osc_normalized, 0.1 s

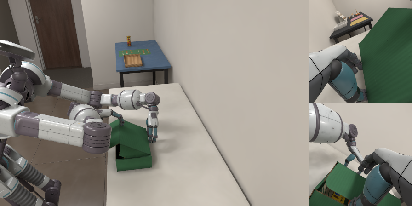R 563 42 189, 45 -1 -89, 89 -1 45, 86, tips 21 2 153, 34 108 155, 9 108 155. L 780 44 76, -17 -13 -98, -12 99 -11, 60, tips 20 -18 153, 33 -98 155, 9 -99 154. Base. Camera 636 -1301 1041, 12 88 -47, 99 -15 -3

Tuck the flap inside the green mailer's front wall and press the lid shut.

[0.057, 0.005, -0.027, -0.010, -0.004, 0.000, -0.19, 0.004, 0.012, 0.002, 0.000, 0.000, 0.000, 0.000, 0.000, 0.000, 0.000, 0.000, 0.000, 0.000, 0.000, 0.000, -0.01, 0.000, 0.000, 0.000, 0.000, 0.000, 0.000, 0.000, 0.000, 0.000, 0.000, 0.000, 0.000]
